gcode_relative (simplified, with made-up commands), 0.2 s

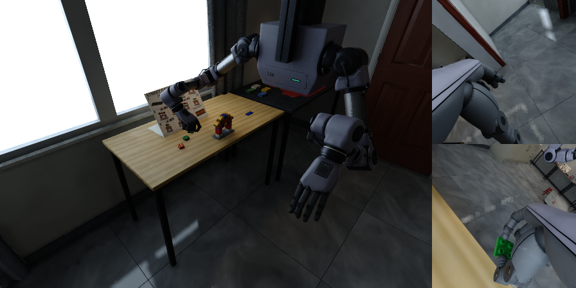R 315 -371 163, 0 0 -100, -35 94 0, 14, tips 14 26 109, 23 66 110, 5 45 63, -12 42 56, -28 40 51. L 460 340 288, 0 0 -100, -100 0 0, 96, tips 15 12 123, 26 -105 124, 5 -106 125, -16 -106 122, -40 -102 103. Base. Camera 960 493 789, -58 -60 -55, -72 70 -1

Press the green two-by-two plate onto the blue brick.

T1 G91 G1 X0.0 Y0.0 Z0.0 A0.0 B0.0 C0.0 S0.0
M100 (base) -1.1 0.1 -0.2
